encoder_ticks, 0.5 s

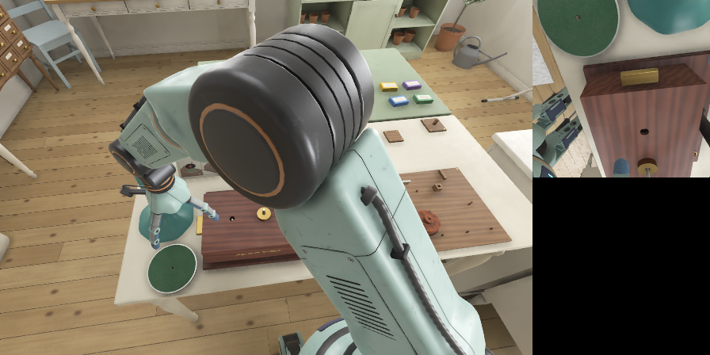R joints -45 33 95 -5 49 88, 365 374 182, -2 -1 -100, 77 -64 -1, 142, tips 0 -87 144, 75 43 144, -75 43 144. Torso joints 304. Base. Head -8 54. Camera 42 200 759, 58 -8 -81, -14 -99 0
1535,2427,3130,1990,2602,3048,142,0,-87,144,75,43,144,-75,43,144,304,0,0,2048,1956,2662

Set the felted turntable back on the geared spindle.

1445,2525,3129,1969,2503,3472,142,0,-87,144,75,43,144,-75,44,144,304,0,0,2048,1954,2662
